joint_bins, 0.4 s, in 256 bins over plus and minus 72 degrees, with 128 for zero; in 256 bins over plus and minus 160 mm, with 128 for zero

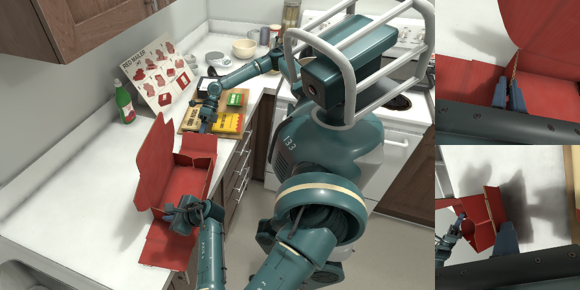R joints 92 70 -109 104 132 -45 11, 450 -218 62, 14 72 -68, 4 -69 -72, 0. L joints 54 56 -80 133 13 -67 88, 454 150 45, 76 -18 -62, -6 -98 21, 7. Torso joints 443. Base. Camera 170 554 788, 19 -70 -69, -97 -23 -3

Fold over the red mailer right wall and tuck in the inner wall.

135 127 124 145 108 148 156 35 132 121 126 128 130 115 121 13 128 128 128 128
